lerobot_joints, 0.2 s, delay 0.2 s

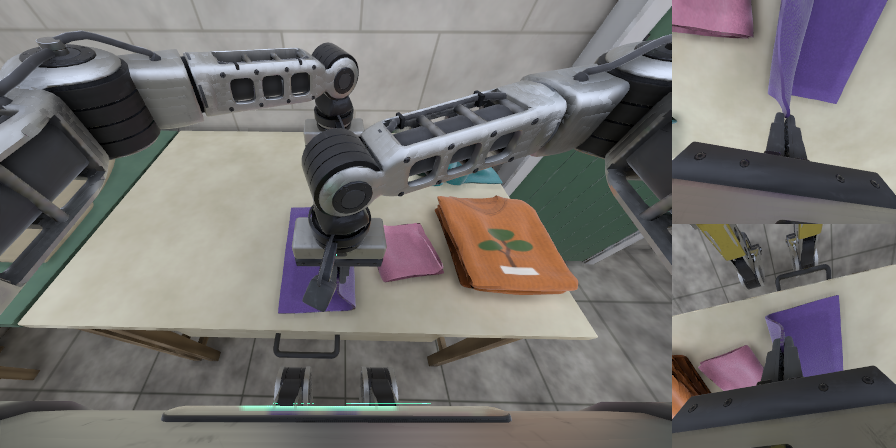R joints 93 16 -97 123 90 -83 107, 275 -3 896, 0 0 -100, 0 100 0, 3. L joints 92 8 -97 67 91 -83 60, 526 4 901, 8 0 -100, -1 100 0, 2. Torso joints 370. Base. Head 0 52. Camera 115 0 1236, 62 0 -79, 0 -100 0
{"right_j1.pos": 93.3, "right_j2.pos": 15.6, "right_j3.pos": -96.8, "right_j4.pos": 123.0, "right_j5.pos": 89.6, "right_j6.pos": -83.2, "right_j7.pos": 107.4, "right_grip.pos": 3, "left_j1.pos": 92.3, "left_j2.pos": 7.6, "left_j3.pos": -96.8, "left_j4.pos": 67.4, "left_j5.pos": 90.9, "left_j6.pos": -82.5, "left_j7.pos": 60.4, "left_grip.pos": 2, "t1.pos": 369.7, "forward.pos": 0.0, "left.pos": 0.0, "turn_left.pos": 0.0, "pan.pos": 0.1, "tilt.pos": 52.0}

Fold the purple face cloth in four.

{"right_j1.pos": 90.5, "right_j2.pos": 9.5, "right_j3.pos": -99.3, "right_j4.pos": 118.6, "right_j5.pos": 85.6, "right_j6.pos": -81.7, "right_j7.pos": 109.1, "right_grip.pos": 0, "left_j1.pos": 89.9, "left_j2.pos": 13.3, "left_j3.pos": -97.9, "left_j4.pos": 72.6, "left_j5.pos": 88.5, "left_j6.pos": -80.4, "left_j7.pos": 60.4, "left_grip.pos": 0, "t1.pos": 369.6, "forward.pos": 0.0, "left.pos": 0.0, "turn_left.pos": 0.0, "pan.pos": 0.1, "tilt.pos": 52.0}
